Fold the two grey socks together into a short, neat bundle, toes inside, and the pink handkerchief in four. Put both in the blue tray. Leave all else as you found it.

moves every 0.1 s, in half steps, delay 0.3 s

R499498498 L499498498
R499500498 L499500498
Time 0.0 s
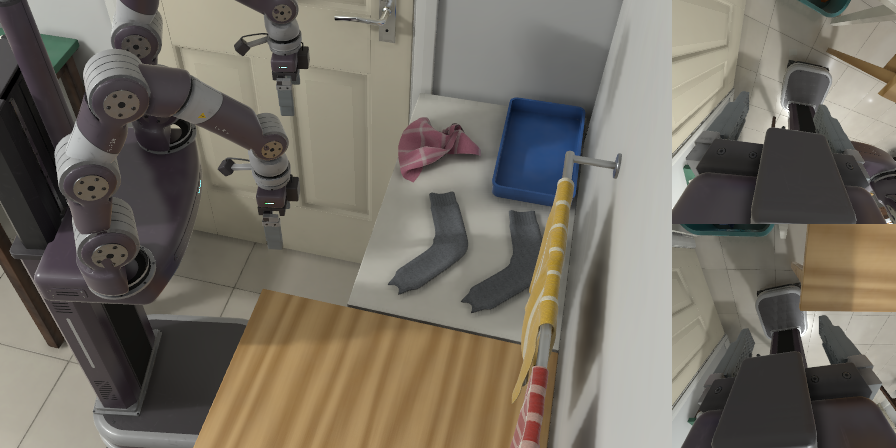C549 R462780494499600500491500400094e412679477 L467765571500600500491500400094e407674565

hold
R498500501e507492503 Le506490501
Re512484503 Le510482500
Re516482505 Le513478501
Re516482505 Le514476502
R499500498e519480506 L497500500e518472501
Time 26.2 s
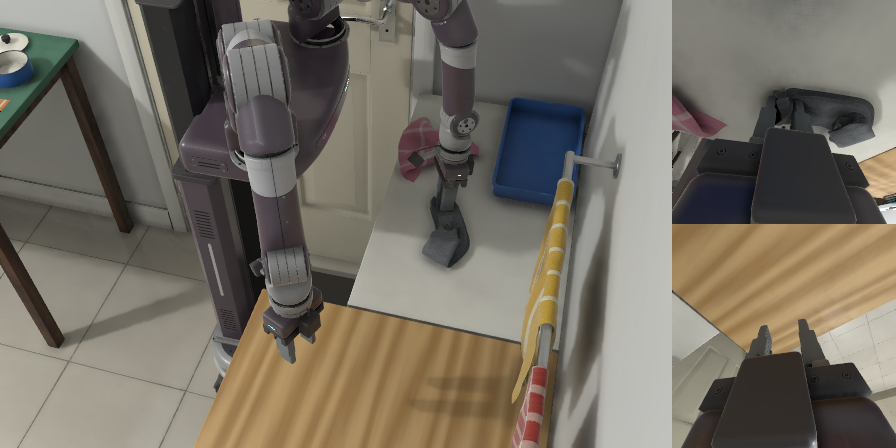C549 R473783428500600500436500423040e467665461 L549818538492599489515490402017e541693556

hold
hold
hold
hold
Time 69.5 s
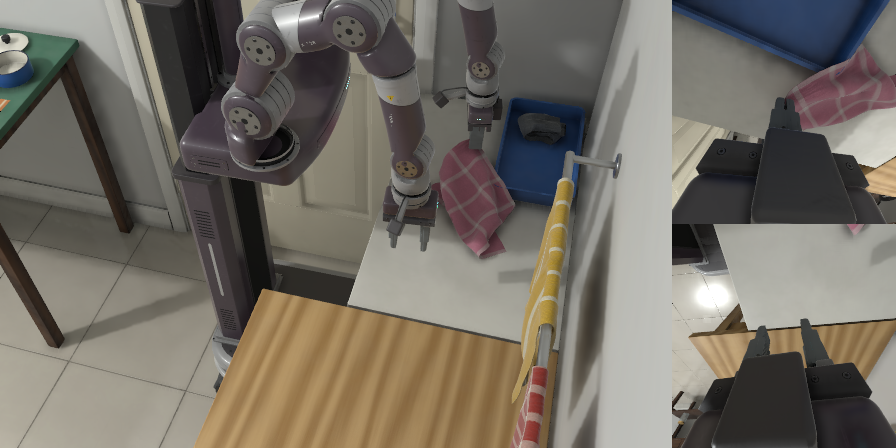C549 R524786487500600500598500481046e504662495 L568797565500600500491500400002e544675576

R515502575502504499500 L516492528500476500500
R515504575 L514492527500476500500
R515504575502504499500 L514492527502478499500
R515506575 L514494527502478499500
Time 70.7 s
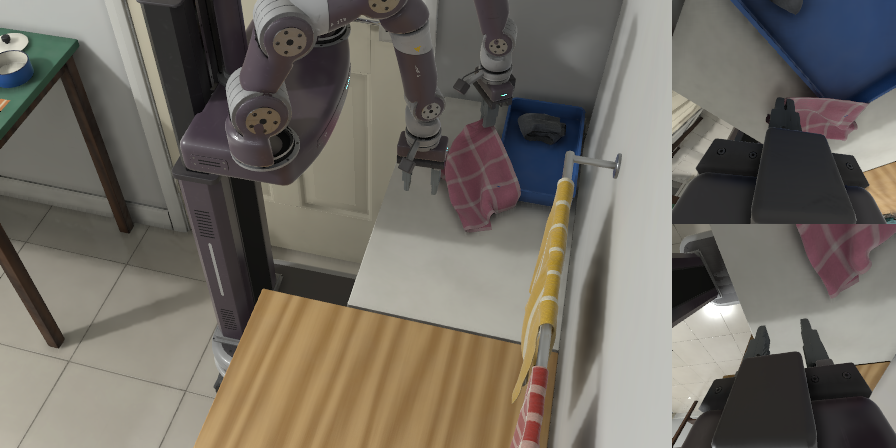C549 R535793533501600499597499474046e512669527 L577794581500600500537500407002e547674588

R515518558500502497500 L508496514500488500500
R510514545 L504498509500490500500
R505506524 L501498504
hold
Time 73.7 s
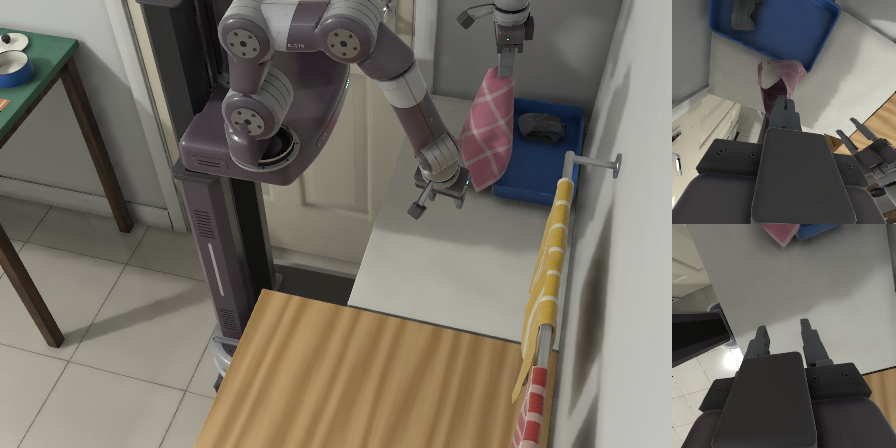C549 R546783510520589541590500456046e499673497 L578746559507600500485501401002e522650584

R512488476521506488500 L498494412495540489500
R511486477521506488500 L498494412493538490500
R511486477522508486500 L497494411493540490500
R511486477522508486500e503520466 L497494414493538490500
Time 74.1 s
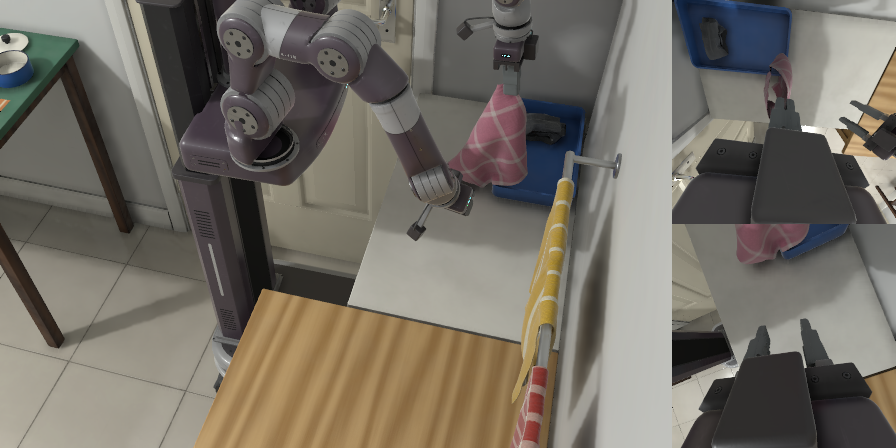C549 R549780504531579553587500450043e498677490 L578744540513599496456502410002e521652576

R510486480519506489500e531498450 L496494426493532493500e503510480
R508490487513504491500 L499496444494526495500
R502498496e536486461 L502498472496514498500e505512489
R498498501502502499500 L498498494
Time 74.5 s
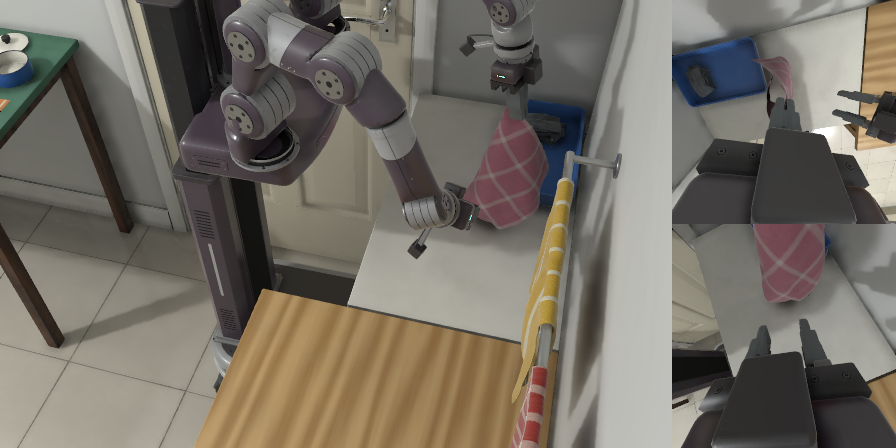C549 R552776499541565564584500446043e500679481 L578743521518598487433503426002e521655569

hold
hold
hold
hold
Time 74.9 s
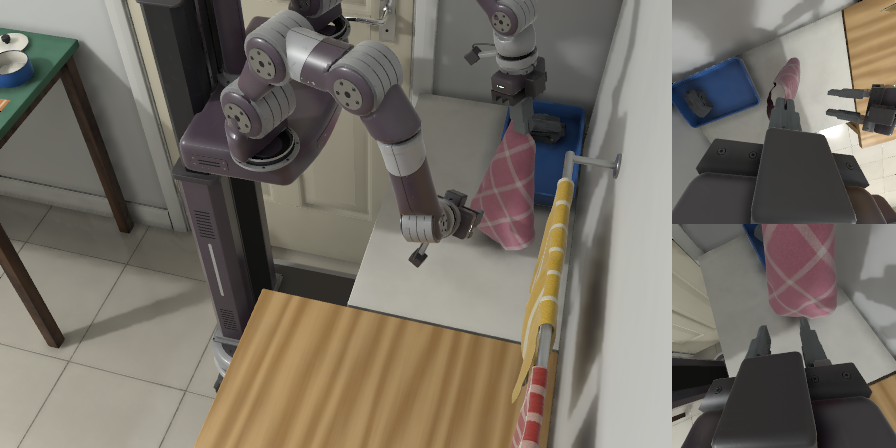C549 R553776497544561566583501444043e505677476 L578743515518597484426502432002e522656568

R501498504 L502498503
L502498506
hold
R500498503
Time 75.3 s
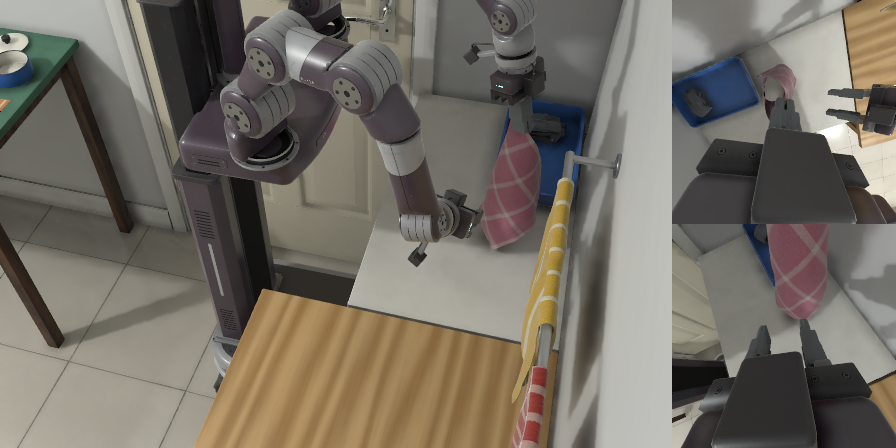C549 R553776497544561566583500444043e505677476 L578742515518597484426502432002e522656568

hold
hold
hold
hold
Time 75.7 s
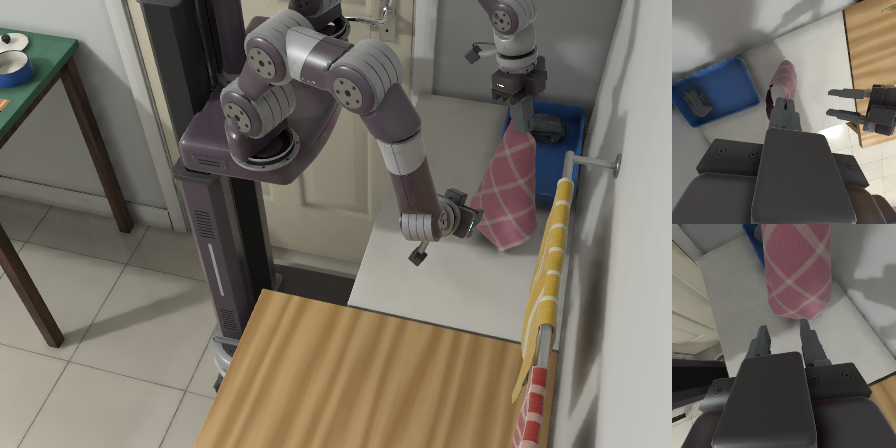C549 R553776498544562566583500444043e505677477 L578742515518597484426502432002e522656568

hold
hold
hold
hold
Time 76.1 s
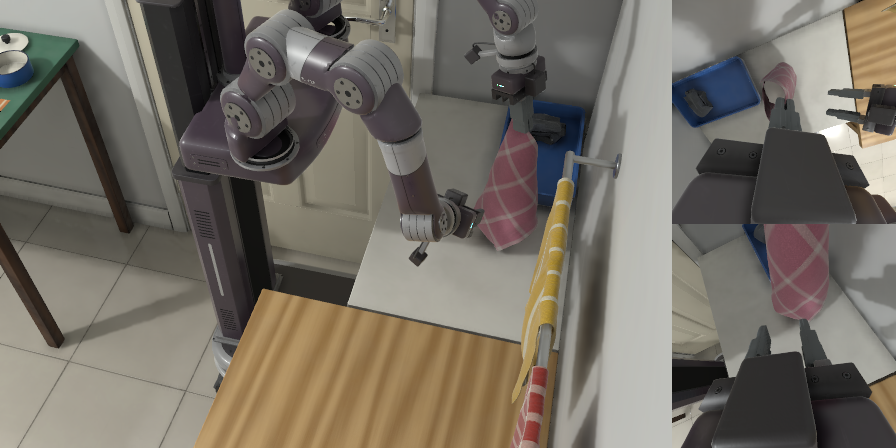C549 R553776498544562566583500444043e505677477 L578742515518597484426502432002e522656568

hold
hold
hold
hold
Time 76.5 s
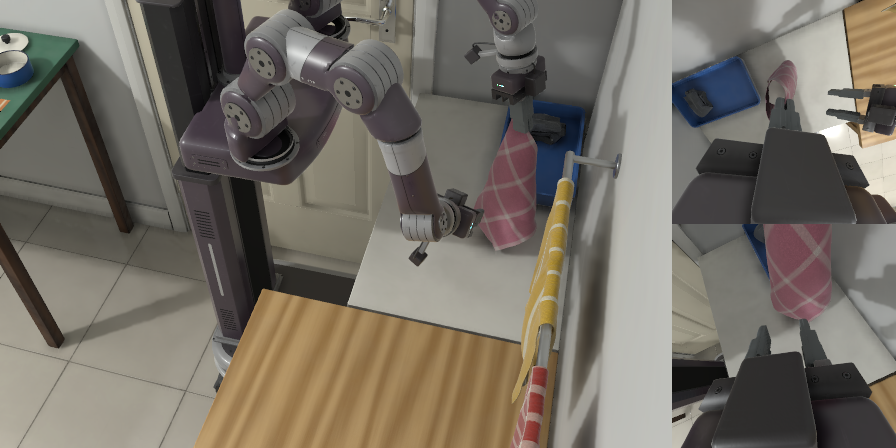C549 R553776498544562566583500444043e505677477 L578742515518597484426502432002e522656568

hold
hold
hold
hold
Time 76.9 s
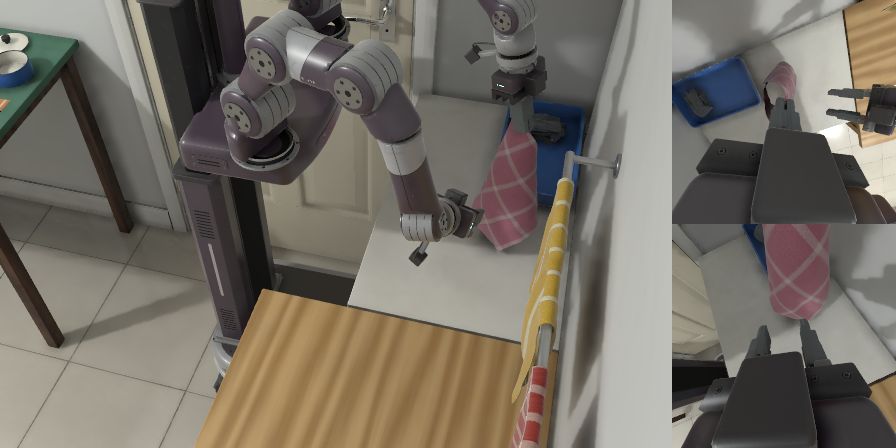C549 R553776498544562566583500444043e505677477 L578742515518597484426502432002e522656568

hold
hold
hold
hold
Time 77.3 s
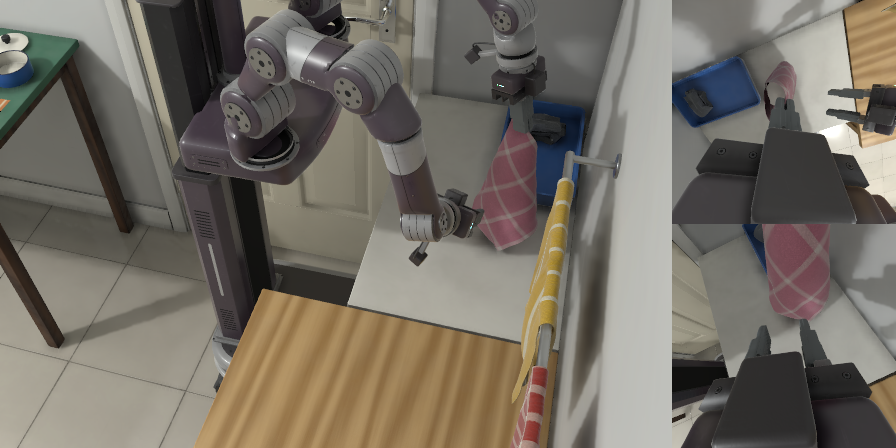C549 R553776498544562566583500444043e505677477 L578742515518597484426502432002e522656568

hold
hold
hold
hold
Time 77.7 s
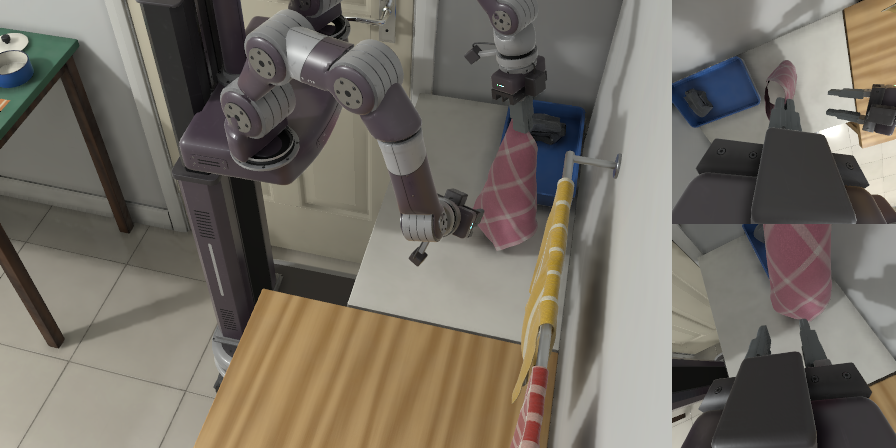C549 R553776498544562566583500444043e505677477 L578742515518597484426502432002e522656568

hold
hold
hold
hold
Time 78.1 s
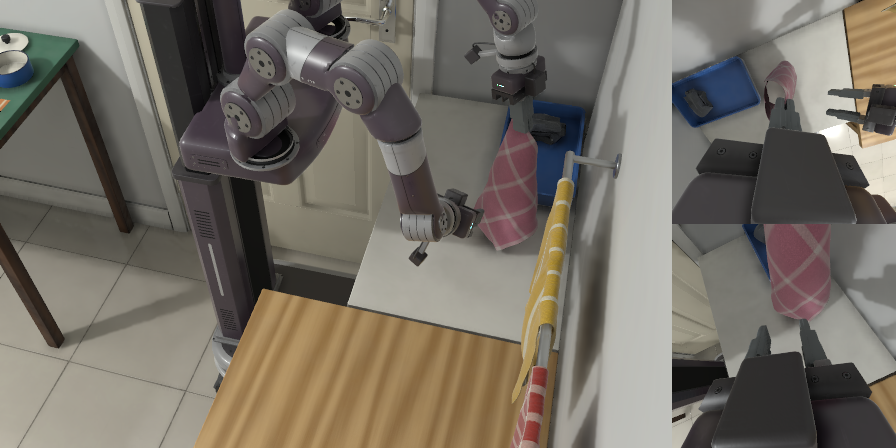C549 R553776498544562566583500444043e505677477 L578742515518597484426502432002e522656568

hold
hold
R488498484496500501500 L492498499500482503500
R477500462491500504500 L484498495499462508500
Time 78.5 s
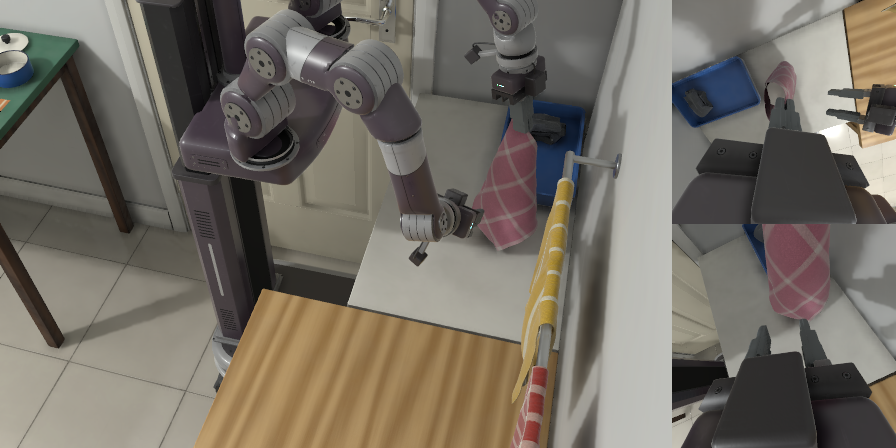C549 R553776498544562566583500444043e505677477 L578742515518597484426502432002e522656568

R469500444489500508500 L476498490498448511500
R463500433487500509500 L470498490496436515500
R461502429485500511500 L470496490493430515500
R461502429484500512500 L470496490491428514500
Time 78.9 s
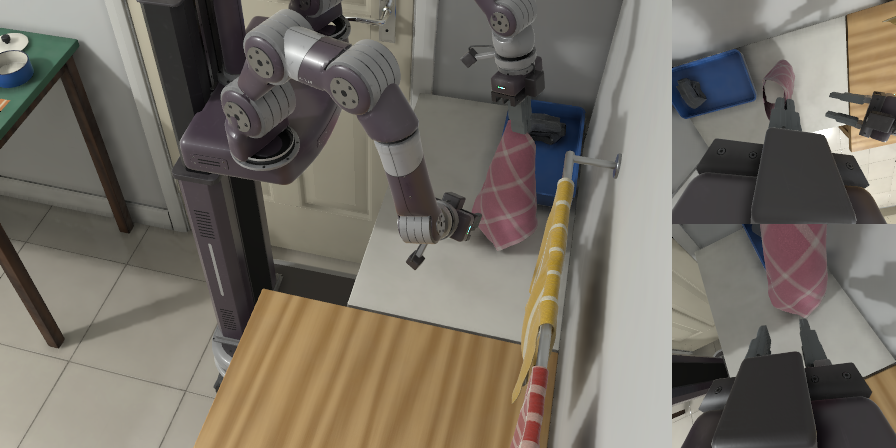C549 R550776492543565563583500444043e502676474 L576742514517598486441499419002e521656566

R462502434484500512500 L470498490491428514500
R462502434485500511500 L467498489489426513500
R461504437485500511500 L465498486491428511500
R460504442484500512500 L464498484493428510500
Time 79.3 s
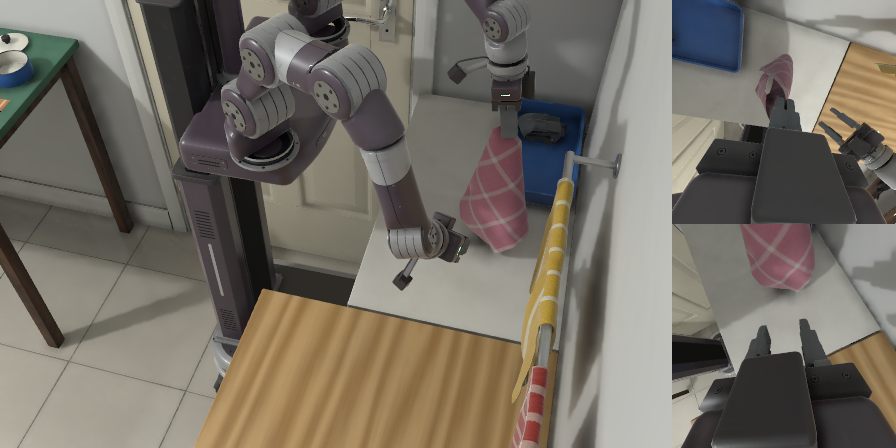C549 R543777476538574555583500444043e496673469 L570742511513599489490490401002e519657564

R461506447484500512500 L463498483493428510500
R462508451484500512500 L460498482491428511500
R463508455484500512500 L459498481491428511500
R462508458484500512500 L458500479491428511500
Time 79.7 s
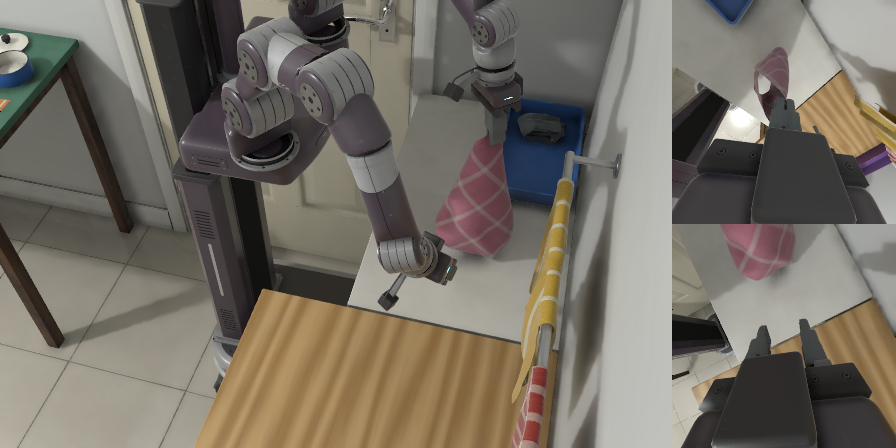C549 R535778462532583547583500444043e492672465 L562742507511599490545486412002e516656563

R461510459482500513500 L455500479491428511500
R459510461482500513500 L454500477491428511500
R460510462484500512500 L454500477489426513500
R463510465484500512500 L454500477488430511500
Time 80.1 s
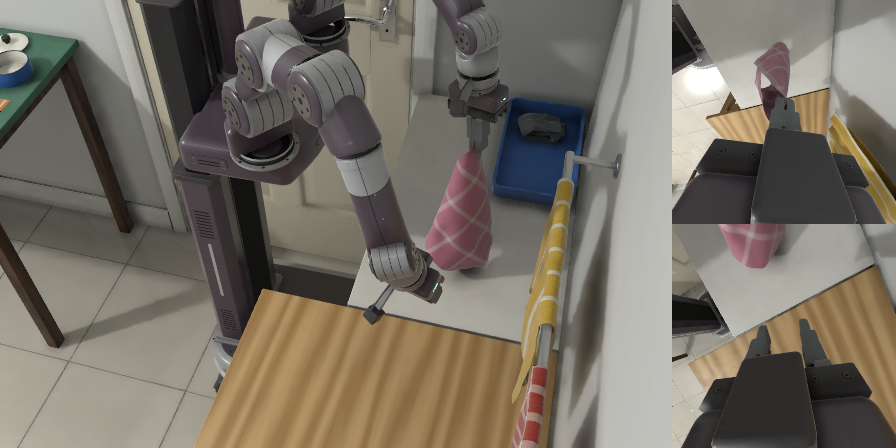C549 R527780452525590537583500444043e490671464 L554742502508599489585487449002e513655561

R468508469485500511500 L460498479487440507500
R476506478489500508500 L471498487491454504500
R486502491494500505500 L482498496495474504500
hold
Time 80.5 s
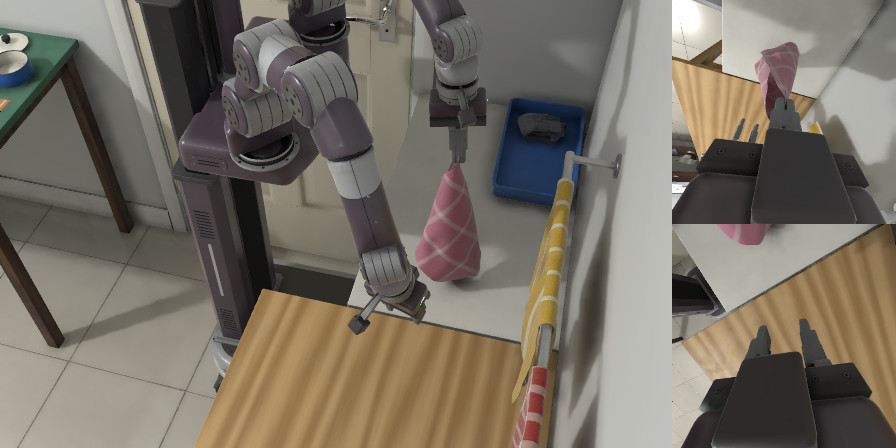C549 R519783443517595526583500444043e488671463 L544743496508599485600492500002e508655559

hold
R500498503
L498498501
L498498501499498498500
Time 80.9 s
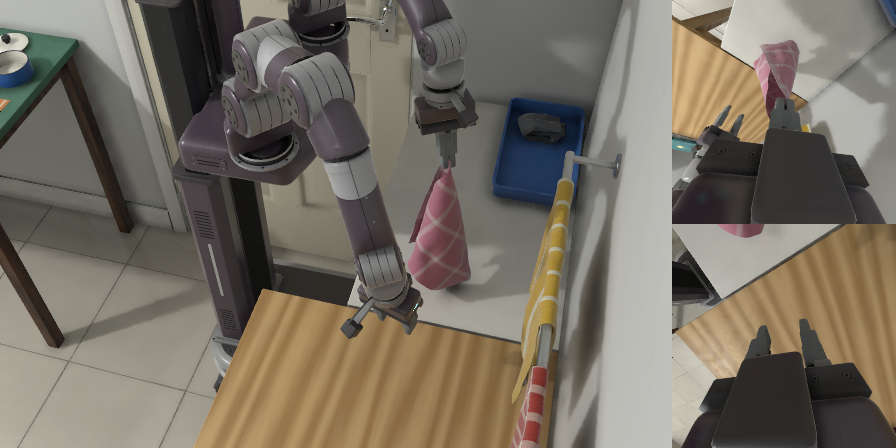C549 R517783440515596522583500444043e488671462 L541743495509598483598494517002e507654559

hold
L498498504500500500500
hold
hold
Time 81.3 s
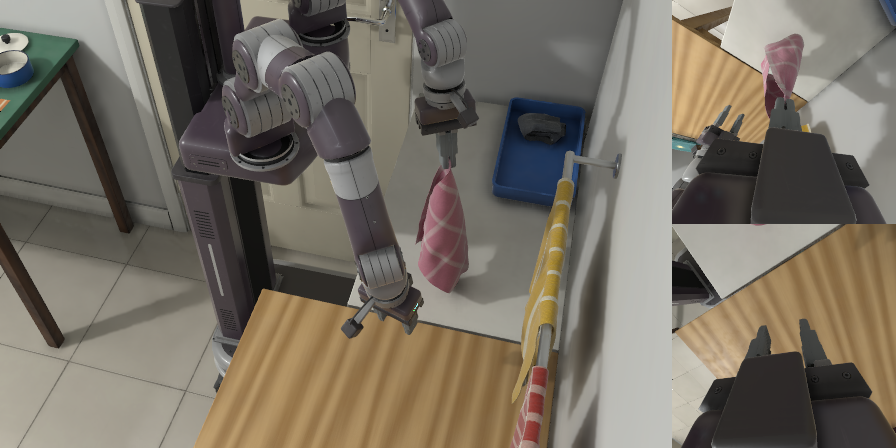C549 R517783440515596522583500444043e488671462 L541743494509598483598494517002e507654559

hold
hold
hold
hold
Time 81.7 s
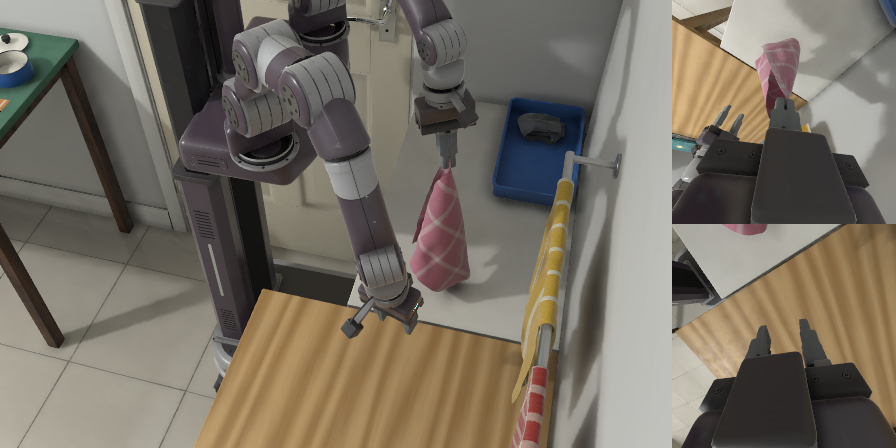C549 R517783440514596522583500444043e488671462 L541743495509598483598494517002e507654559

hold
hold
hold
hold
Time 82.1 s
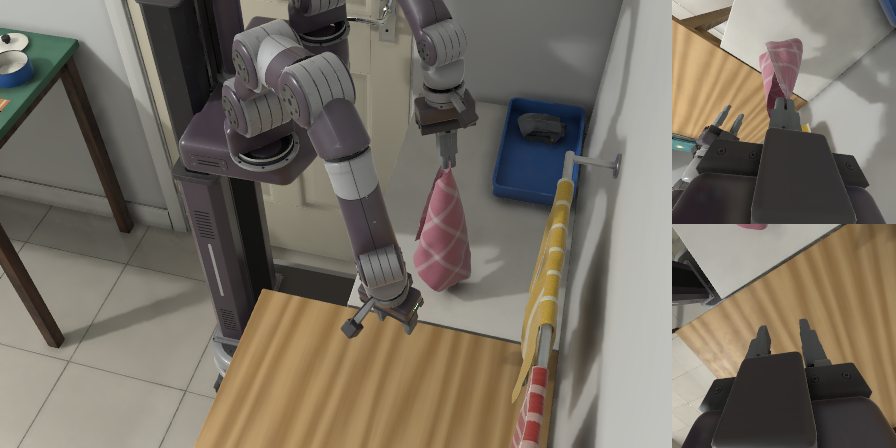C549 R517783440515596522583500444043e488671462 L541743494509598483598494517002e507654559

hold
hold
hold
hold
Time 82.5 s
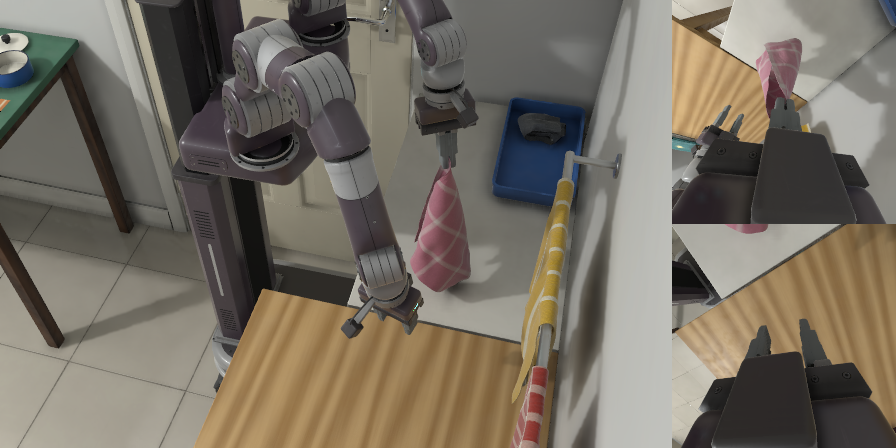C549 R517783440515596522583500444043e488671462 L541743494509598483598494517002e507654559

hold
hold
hold
hold
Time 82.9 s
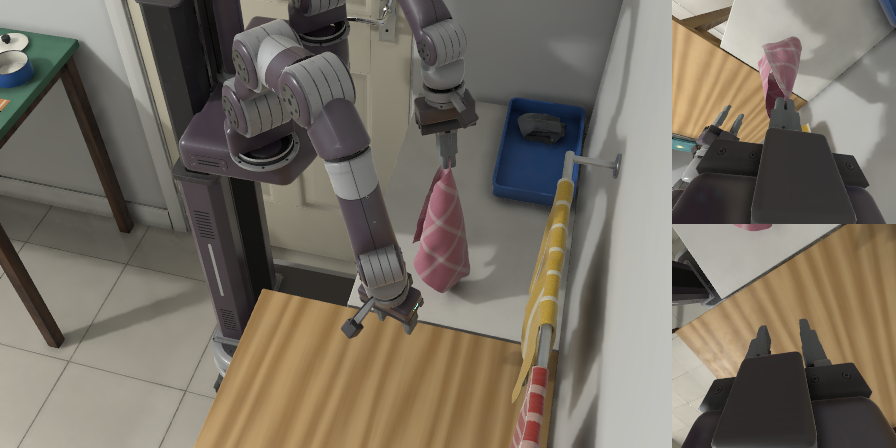C549 R517783440515596522583500444043e488671462 L541743494509598483598494517002e507654559

hold
hold
hold
hold
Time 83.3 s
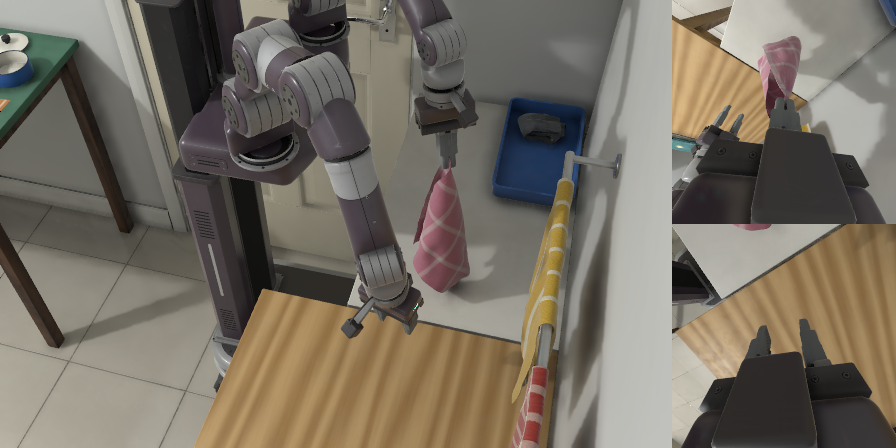C549 R517783440515596522583500444043e488671462 L541743494509598483598494517002e507654559

hold
hold
hold
hold
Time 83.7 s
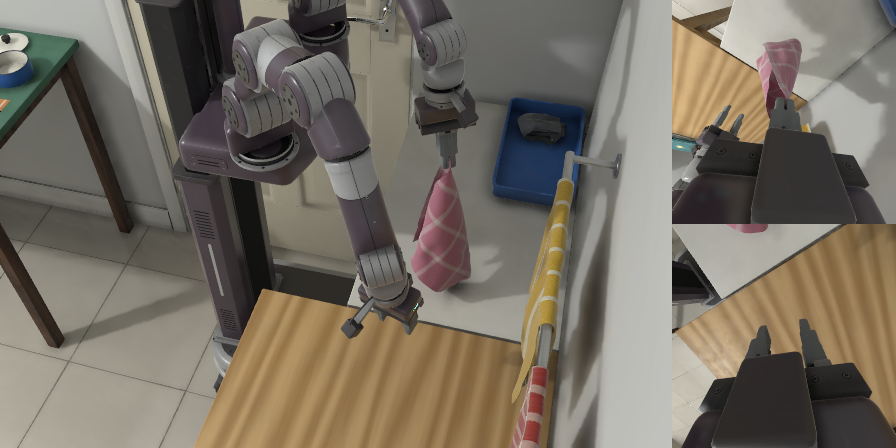C549 R517783440515596522583500444043e488671462 L541743494509598483598494517002e507654559

hold
hold
R487498507497502502500 L498492504
R475498513494506505500 L498486504
R465496516491508504500 L496482505
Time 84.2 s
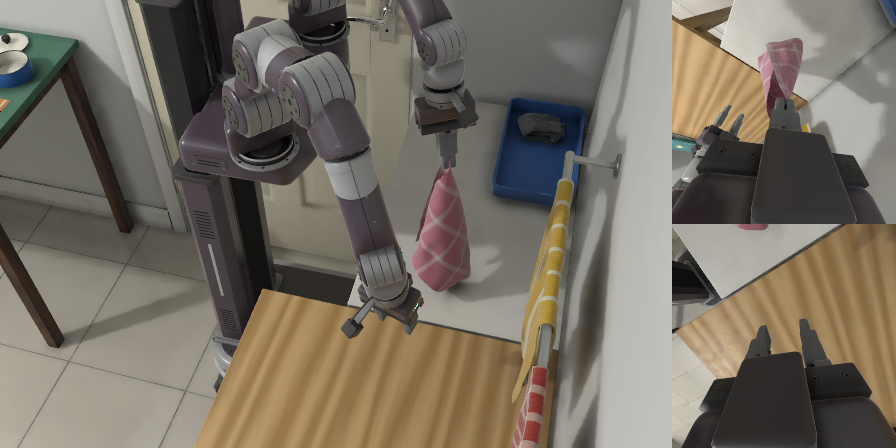C549 R517783440515596522583500444043e488671462 L541743495509598483598494517002e507654559

R457498519492510506500 L497478507
R452498522490510507500 L496476508
R454498521490510507500 L496476505
R455498523491512509500 L496476505
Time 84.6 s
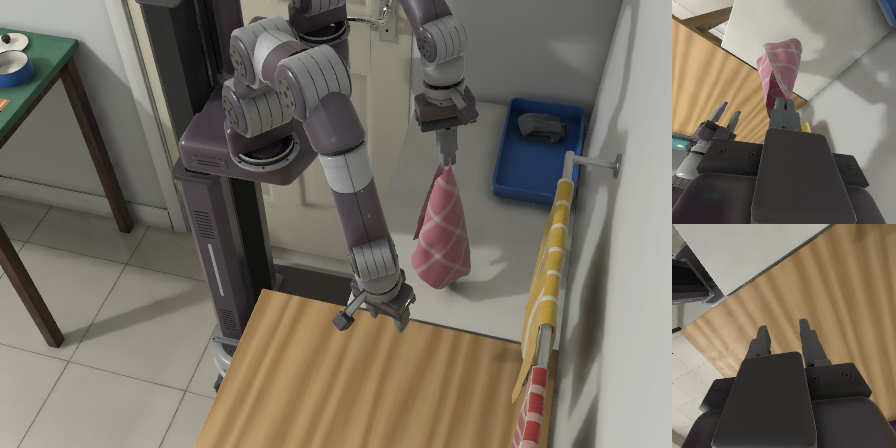C549 R511783443513598517580500440043e485667466 L541740495509598483598494517002e506653561

R456498522491512509500 L497476507
R461498518493508507500 L499480506
R471498514495506506500 L498484504
R484498509
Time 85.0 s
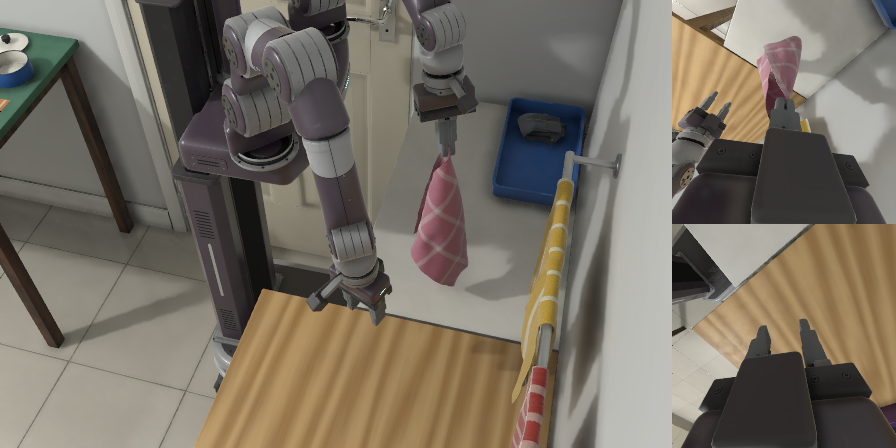C549 R500783447508599508574500433043e481663470 L540734496509598483598494517002e505651563

hold
hold
hold
L498498504
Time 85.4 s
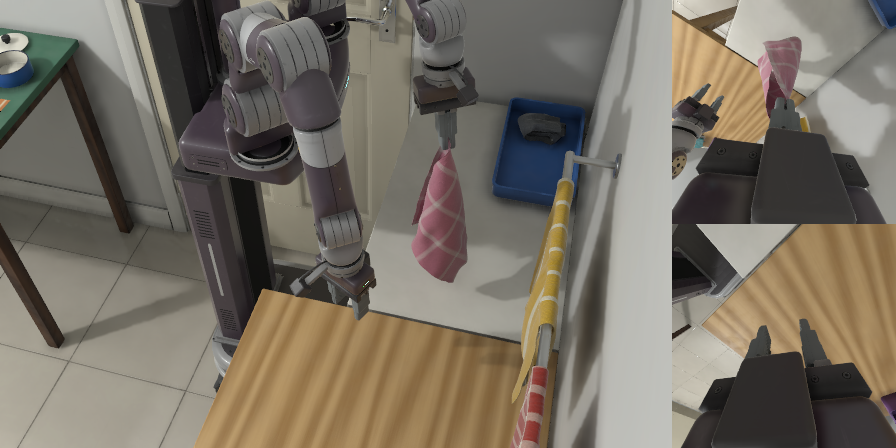C549 R496783449505600505572500431043e480662471 L540733496509598483598494517002e505651563

hold
hold
L508514504
L519530506
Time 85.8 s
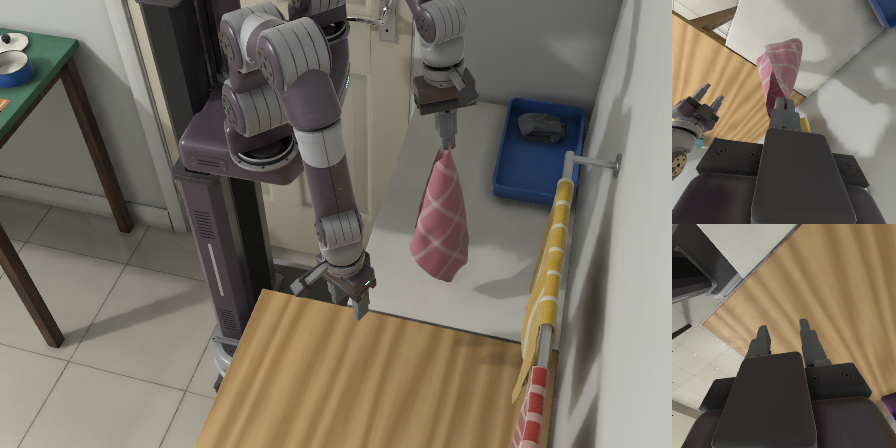C549 R496783449505600505572500431043e480662471 L540733496509598483598494517002e505651563

L536540509500500497500
L550542511499498496500
L561536513
R499498506498500501500 L568530515498500494500
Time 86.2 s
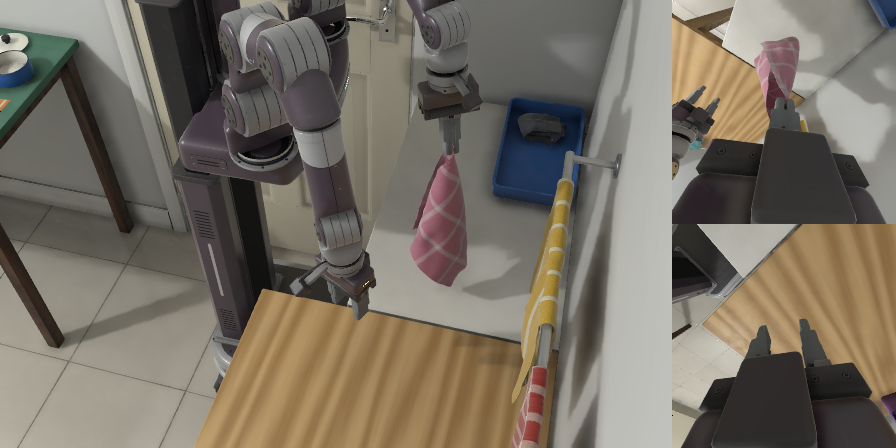C549 R496783449505600506572500431043e480662471 L545738497510598484598493517002e508653562

R503500515 L569532514497502492500
R510502525498498501500 L568538512500506493500
R520506538498496501500 L564546513501512492500
R529508550497494502500 L558554512501518492500
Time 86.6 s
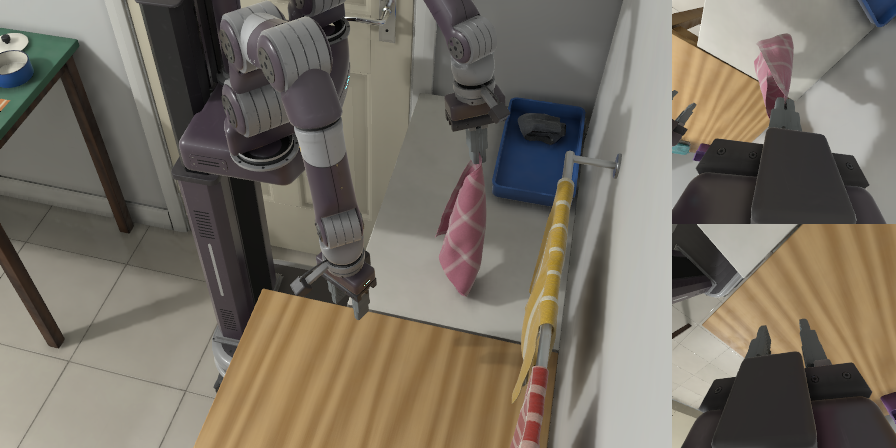C549 R496784450505600505572500431043e480662471 L559747499512598483598490516002e516658560

R536510560497492502500 L554560510501522492500
R541510567498492501500 L550562511503524490500
R545512569498494501500 L543560508504526492500
R546512570498494501500 L537558507506530491500
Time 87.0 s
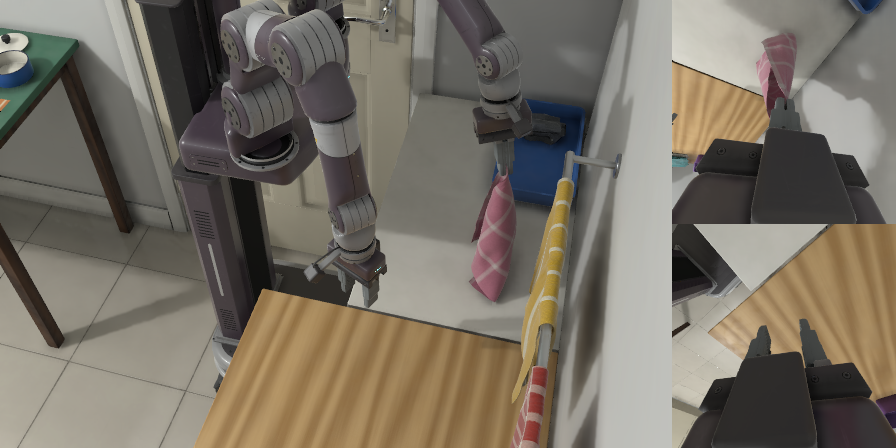C549 R503786462502600502576500435043e487662476 L574760502515597483599485502002e524667557

R548512569498492501500 L535556507506532491500
R547512568498492501500 L532554506504530492500
R540510558500494500500 L526546506504524495500
R531508546500494500500 L519534506504520495500
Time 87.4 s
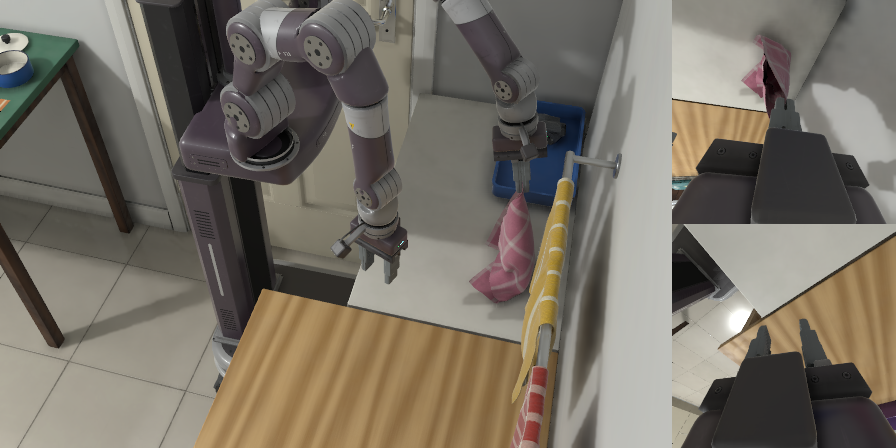C549 R512789475500600501579500438043e498664484 L581772503517597483596480482002e532677554

R517504527 L510516503502512496500
L502504503
hold
hold
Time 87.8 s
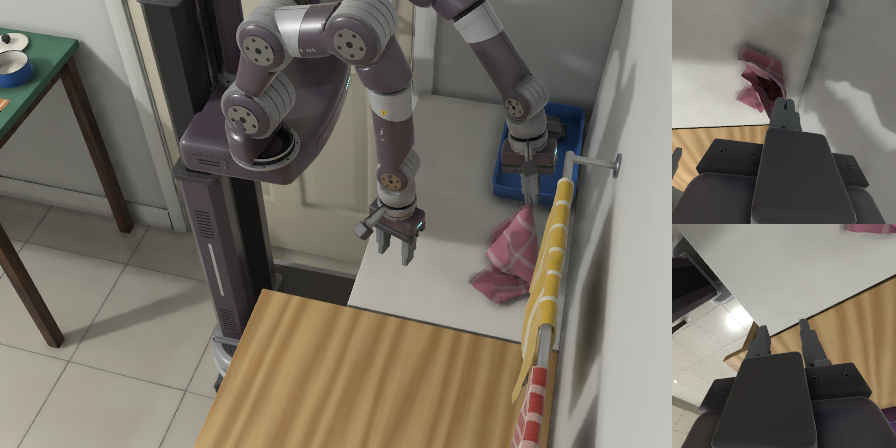C549 R518791484499600500581500442043e504665491 L586780504517597484592478468002e535683553

hold
hold
hold
R504498502500498500500 L490504520501500502500
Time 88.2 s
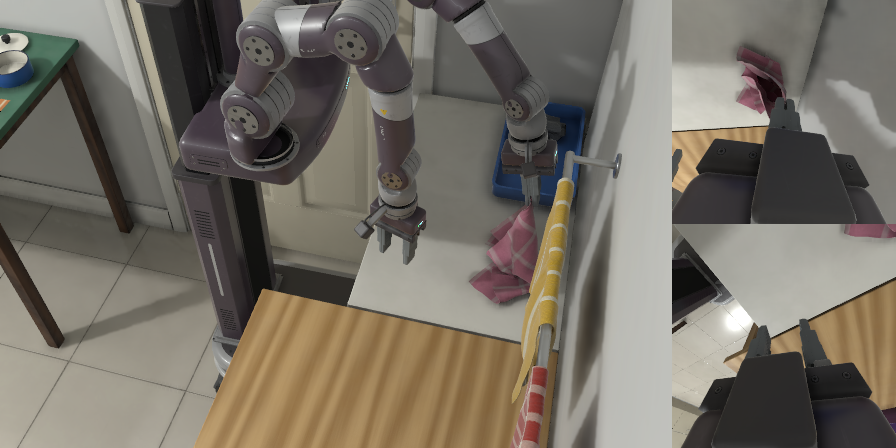C549 R518791484500600500581500442043e504665491 L586780504517597484592478467002e535684553

R508498504500496500500 L482512540505498504500
R510498507499494498500 L478520558506496505500
R513498508499492498500 L476522569507496507500
R517498510500490500500 L475522575509496509500
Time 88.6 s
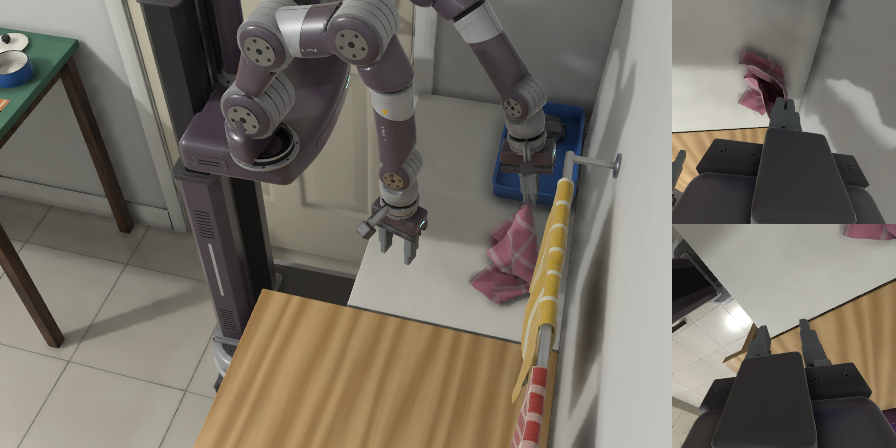C549 R519791484500600500582500443043e505666491 L584782508516598485592480468002e535682555

R522498514500488500500 L474522576509496509500
R525500517500488500500 L475522575507498507500
R529502519500488500500 L477520574506498508500
R531502522500488500500 L478520575506498508500
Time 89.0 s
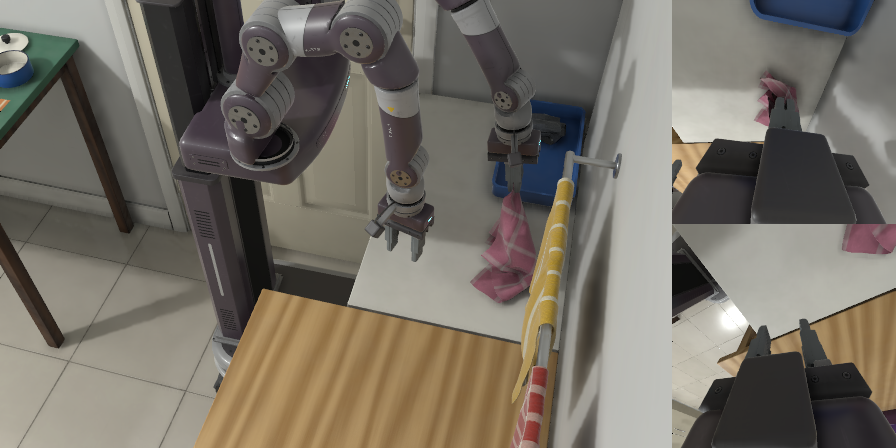C549 R524791487500600500587500450043e506666493 L578787525511599491594487470002e536679559

R532502526500486500500 L478520575506498505500
R534502527499484498500 L478518575506498505500
R534502527500484497500 L478518575506498505500
R534504527502486499500 L478518575505498506500
